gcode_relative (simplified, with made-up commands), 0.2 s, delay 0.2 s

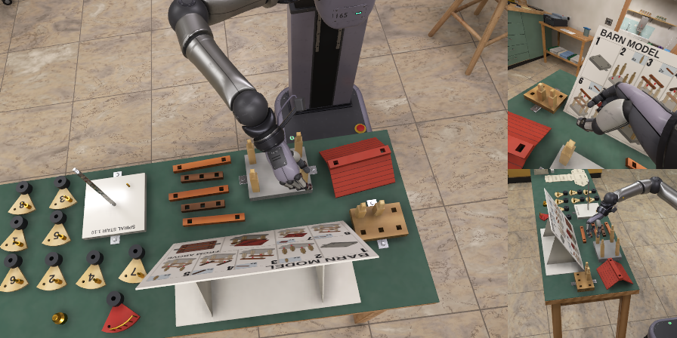R 576 -188 158, 3 52 -85, 100 -1 2, 14, tips 13 20 105, 13 59 105, 5 36 62, -8 34 55. Base. Camera 930 -272 958, -44 -3 -90, 11 99 -9

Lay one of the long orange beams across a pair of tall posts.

G91 G1 X8.8 Y0.0 Z-26.2 A-0.5 B0.2 C-0.4 S14.3
